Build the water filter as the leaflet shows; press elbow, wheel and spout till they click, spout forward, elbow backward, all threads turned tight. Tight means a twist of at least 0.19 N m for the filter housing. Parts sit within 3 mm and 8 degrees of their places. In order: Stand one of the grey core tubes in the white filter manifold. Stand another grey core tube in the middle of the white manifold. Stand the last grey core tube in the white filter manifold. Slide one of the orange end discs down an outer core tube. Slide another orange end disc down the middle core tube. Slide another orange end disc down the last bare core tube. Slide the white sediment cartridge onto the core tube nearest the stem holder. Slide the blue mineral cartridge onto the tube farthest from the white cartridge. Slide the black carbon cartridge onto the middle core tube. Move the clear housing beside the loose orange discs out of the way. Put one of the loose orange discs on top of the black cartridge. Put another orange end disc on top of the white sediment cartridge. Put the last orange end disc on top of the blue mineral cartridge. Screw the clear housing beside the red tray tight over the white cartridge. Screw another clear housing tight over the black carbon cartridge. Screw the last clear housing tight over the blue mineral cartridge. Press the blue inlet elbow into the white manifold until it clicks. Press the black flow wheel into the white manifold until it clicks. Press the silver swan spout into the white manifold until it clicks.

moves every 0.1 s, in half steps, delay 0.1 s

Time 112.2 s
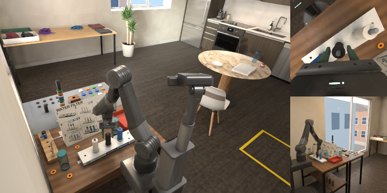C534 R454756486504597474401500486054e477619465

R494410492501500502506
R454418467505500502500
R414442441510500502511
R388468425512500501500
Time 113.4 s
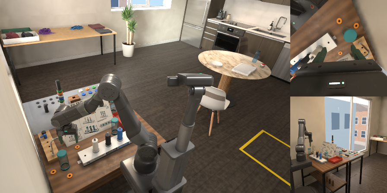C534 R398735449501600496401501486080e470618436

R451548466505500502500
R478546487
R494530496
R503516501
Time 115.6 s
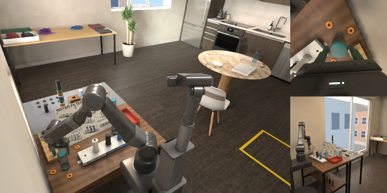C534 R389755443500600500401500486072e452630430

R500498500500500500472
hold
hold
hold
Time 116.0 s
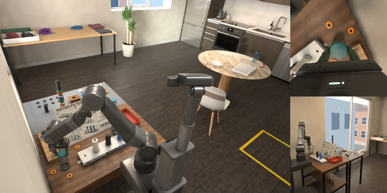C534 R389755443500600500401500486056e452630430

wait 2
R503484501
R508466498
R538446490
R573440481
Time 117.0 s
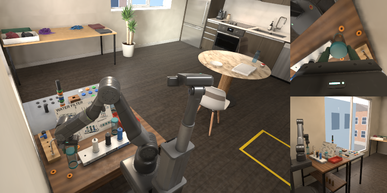C534 R409742437500600500401500486056e473617428

R593524475
R560542485
R529540494
R510528497
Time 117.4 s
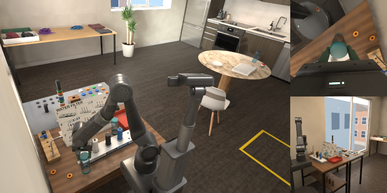C534 R429747431500600500401500486056e482613426

R503514501
R501506502
hold
hold
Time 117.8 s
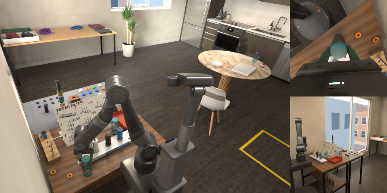C534 R430751431500600500401500486056e479614425

hold
R500502500
R501506502
R501514502
R503518501
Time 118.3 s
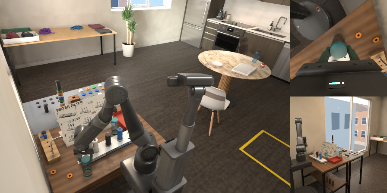C534 R430752431500600500401500486056e478614425

R503516501
R503510501
hold
hold
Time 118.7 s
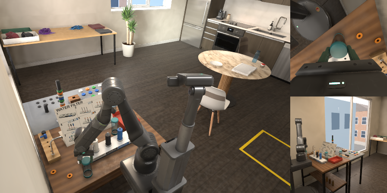C534 R430755431500600500401500486056e475616424

R500500500
hold
R503500501500500500516
hold
hold
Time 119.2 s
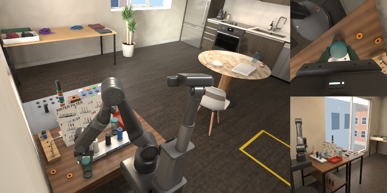C534 R430755431500600500401500486056e474616424

hold
hold
hold
R501496502
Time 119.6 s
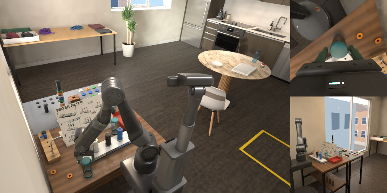C534 R430755431500600500401500486072e474616424

R501480502
R500460500
R500434500499500503497
R493420499503502501500
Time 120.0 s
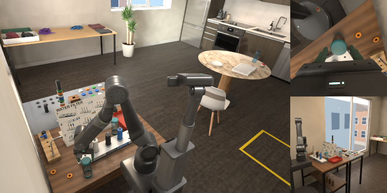C534 R430750431500600500401500486072e478614425

R453442497517506503500
R406484492533508503500
R389536489539508502488
R399574491535508502487
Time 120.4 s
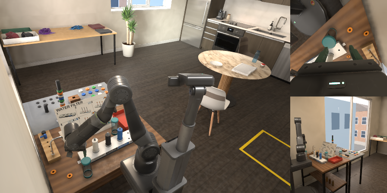C534 R416741430499599516400500491059e481613423

R425606493526506503500
R453622497518504504500
R478614500511502504500
R493594499
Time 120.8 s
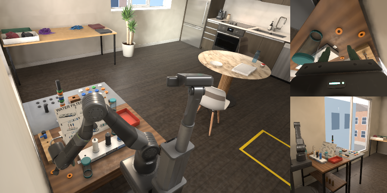C534 R402763429499594534400500495056e456630412

R500564500
R503538501
R503518501
hold
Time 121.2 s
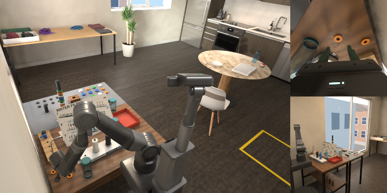C534 R401776428498594534400500495056e446640409

hold
R501500502
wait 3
R503510501
R503522501500500500494
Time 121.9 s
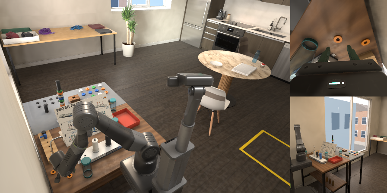C534 R401776428498594534400500495056e446641409

R503536501
R500542500500500500492
R501534502
R501522502
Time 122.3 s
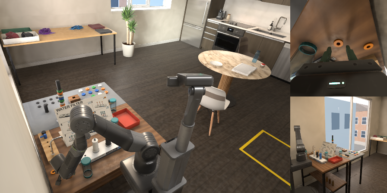C534 R401783428499594534400500495048e441646407

hold
hold
hold
R502500499500500500472
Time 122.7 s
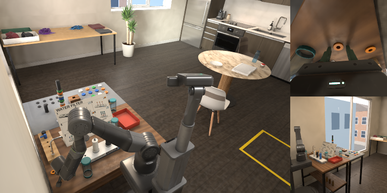C534 R401786429498594534400500495048e440648407

hold
hold
R501498502
hold
hold
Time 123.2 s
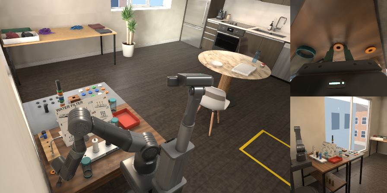C534 R401786428498594534400500495033e440648407

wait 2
R503482501
R503462501
R508430507
R515404517500502500500
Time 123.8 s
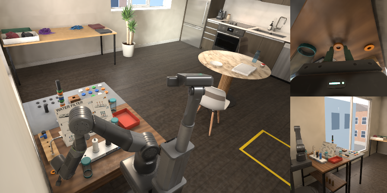C534 R401783429498594534400500495033e442645408

R531388534500506500500
R543390550500508500500
R556402566500508500500
R566416577502508499500
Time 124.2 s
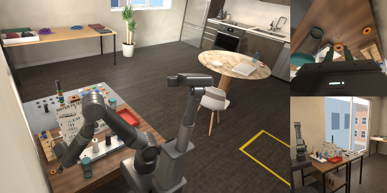C534 R407761435499594534400499498033e457628415

R575430585502510499500
R579442590502512499500
R582452595502512499500
R583458597502512499500
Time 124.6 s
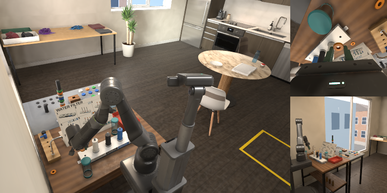C534 R422745453501594534400500506033e475616427

R586464598500512500500
R586468598500512500500
R582474595502512499500
R577486589504512498500
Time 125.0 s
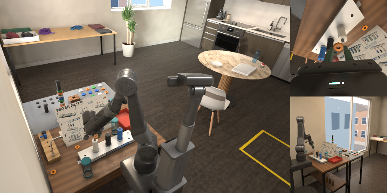C534 R441737474504594533401499514033e491609437

R560506570502508499500
R542524548502506499500
R522530525
R506526508
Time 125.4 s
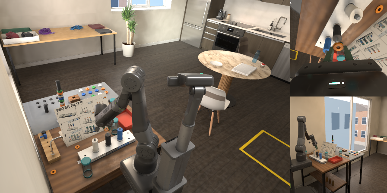C534 R454737489507594533402500521033e495608442

R501514502
R500506500
R502502499
hold
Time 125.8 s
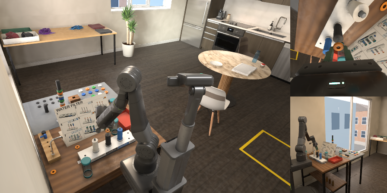C534 R454741490507594534402500521033e492609444

hold
hold
R500504500
R499510498
R499522498
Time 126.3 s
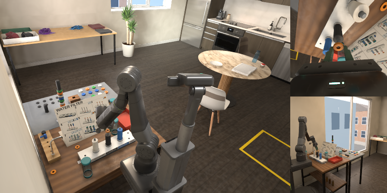C534 R454742490507594534402500521033e491610444

R502534499
R502534499
R502524499
R502512499
